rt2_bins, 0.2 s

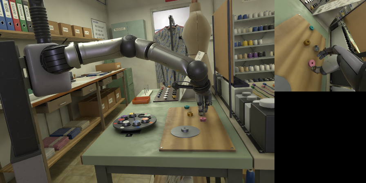R 523 -449 41, 0 0 -100, 89 45 0, 33, tips 13 16 105, 20 62 106, 6 62 105, -8 34 55. Base. Camera -76 -975 304, 49 85 -20, 85 -52 -11

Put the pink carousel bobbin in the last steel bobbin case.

0 128 128 120 128 128 128 150 128 128 128 128 128 128 128 128 128 128 128 128 128 128 128
